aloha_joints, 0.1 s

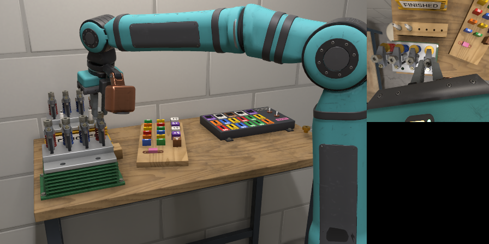R joints -33 1 93 -7 73 -153, 629 338 200, 25 3 -97, 13 -99 0, 18. Base. Camera -335 613 531, 82 -46 -35, -49 -87 0
[-0.575, 0.019, 1.624, -0.119, 1.266, -2.676, 0.16, 0.000, 0.000, 0.000]

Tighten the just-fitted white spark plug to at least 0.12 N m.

[-0.574, 0.019, 1.627, -0.118, 1.264, -2.676, 0.25, 0.000, 0.000, 0.000]
